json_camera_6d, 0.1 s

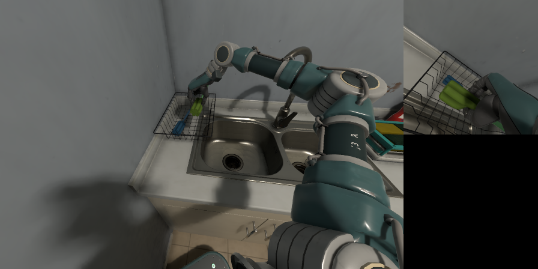R -15 -136 594, 2 67 74, -97 -16 17, 12, tips 15 32 123, 23 60 125, 6 59 125, -10 43 56, -22 41 51. Base. Head -25 44. Camera 1347, 0 -72 -70
{"arm": {"position": [-0.015, -0.136, 0.594], "rotation": [-0.231, 0.725, -0.649, -0.973, -0.158, 0.170], "gripper": 0.012, "thumb": [0.015, 0.032, 0.123], "index": [0.023, 0.060, 0.125], "middle": [0.006, 0.059, 0.125], "ring": [-0.010, 0.043, 0.056], "little": [-0.022, 0.041, 0.051]}, "base": [0.000, 0.000, 0.000], "head": [-0.437, 0.767]}

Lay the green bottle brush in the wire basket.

{"arm": {"position": [-0.034, -0.140, 0.610], "rotation": [-0.145, 0.741, -0.656, -0.989, -0.099, 0.107], "gripper": 0.000, "thumb": [0.017, 0.050, 0.117], "index": [0.022, 0.051, 0.122], "middle": [0.006, 0.051, 0.121], "ring": [-0.011, 0.042, 0.057], "little": [-0.021, 0.041, 0.051]}, "base": [0.000, 0.000, 0.000], "head": [-0.437, 0.767]}
